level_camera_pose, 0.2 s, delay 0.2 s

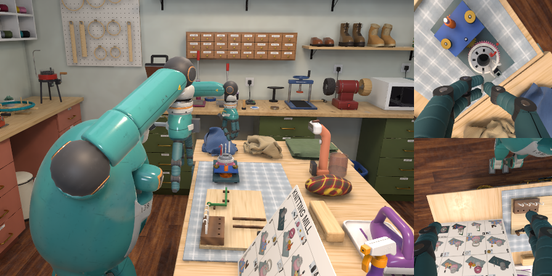R -59 322 741, 0 100 0, 10 0 100, 126, tips 0 -75 146, 12 74 147, -12 74 147. L 115 485 1539, 2 100 0, -67 2 74, 0, tips 0 9 145, 12 -7 147, -12 -8 146. Base. Camera 1540, 0 30 95, 100 -1 0
R485580435500600500510500600126t500500500i500500500m500500500 L529621635502600500433502574000t500500500i500500500m500500500 B500500500

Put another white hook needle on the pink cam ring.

R485581435 L529622635502600500433501574000t500498499i500502499m500501499
